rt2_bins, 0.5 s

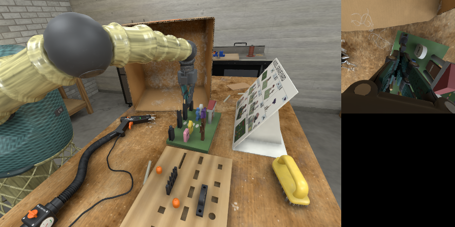R 804 63 116, 0 1 -100, 89 -46 0, 7. Base. Camera 706 -678 479, 0 86 -51, 100 -5 -8

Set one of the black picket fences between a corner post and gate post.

0 128 128 118 128 128 128 254 128 128 128
